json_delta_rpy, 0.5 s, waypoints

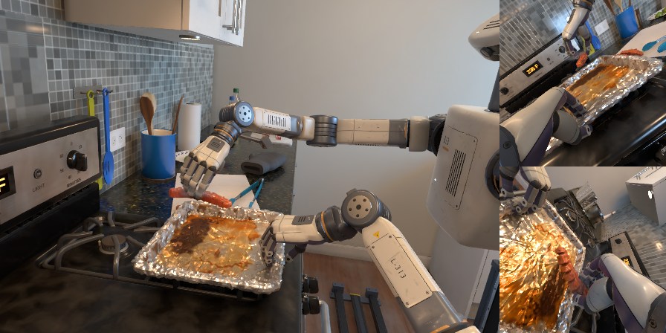R 697 37 143, 33 10 -94, 6 99 13, 23, tips 14 24 124, 20 61 126, 4 63 125, -12 59 121, -28 58 109. L 494 146 65, 29 -17 -94, -94 14 -32, 12, tips 15 -29 125, 21 -57 126, 5 -56 126, -13 -52 123, -28 -52 110. Camera 486 809 457, 12 -95 -29, -99 -14 8

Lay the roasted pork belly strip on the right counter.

{"right": {"position": {"x": 30.5, "y": -147.5, "z": -2.5}, "rotation": {"roll": -0.4, "pitch": -0.3, "yaw": -21.7}, "grip": 0.08, "thumb": {"thumb_x": 0.3, "thumb_y": 18.1, "thumb_z": -4.9}, "index": {"index_x": 0.0, "index_y": -10.4, "index_z": -3.2}, "middle": {"middle_x": 0.2, "middle_y": -4.1, "middle_z": -1.7}, "ring": {"ring_x": 0.2, "ring_y": -2.2, "ring_z": -0.8}, "little": {"little_x": 0.1, "little_y": -0.1, "little_z": 0.0}}, "left": {"position": {"x": -0.2, "y": 0.0, "z": 0.2}, "rotation": {"roll": 0.1, "pitch": 0.3, "yaw": 0.1}, "grip": 0.00, "thumb": {"thumb_x": 0.0, "thumb_y": -15.9, "thumb_z": -5.0}, "index": {"index_x": -0.7, "index_y": 10.9, "index_z": -3.7}, "middle": {"middle_x": 0.1, "middle_y": 2.5, "middle_z": -1.1}, "ring": {"ring_x": 1.1, "ring_y": 6.4, "ring_z": -3.4}, "little": {"little_x": 0.2, "little_y": 0.3, "little_z": -0.1}}}
